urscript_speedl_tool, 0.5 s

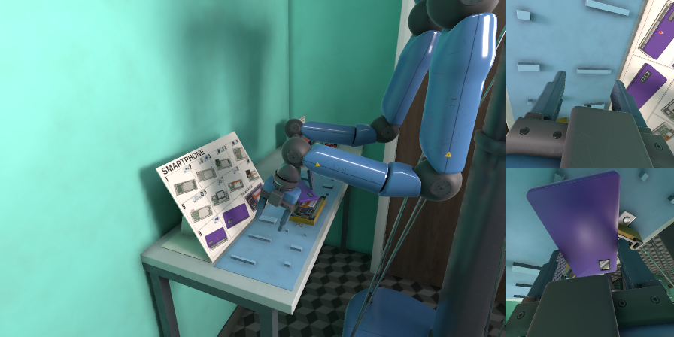R 159 467 975, 8 94 -34, 97 0 23, 74. L 27 439 716, -32 94 12, -84 -34 42, 65. Base. Camera 1309, -2 36 93, 100 5 0

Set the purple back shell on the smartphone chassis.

speedl(in_tool([-0.119, -0.008, 0.054, 0.41, 0.00, 1.13]), a=5) # right
rq_move(69) # right
speedl(in_tool([0.000, 0.000, 0.000, 0.00, 0.00, 0.00]), a=5) # left
rq_move(79) # left
set_base([0.000, 0.000, 0.000])
